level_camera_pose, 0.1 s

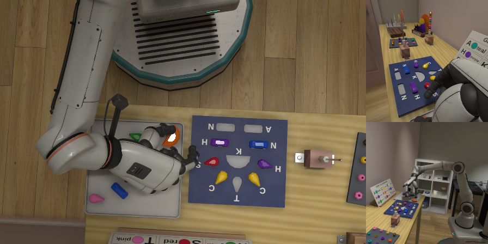R -7 953 23, 36 86 37, 72 -1 -69, 26, tips 21 33 176, 22 100 178, 9 62 105, -14 57 93, -30 55 84. Base. Camera 1011, 0 100 7, 100 0 0
R498738256536586537572499431026t500500500i500500500m500500500r500500500l500500500 B500500500

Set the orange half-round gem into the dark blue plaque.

R494740256530586542581501441026
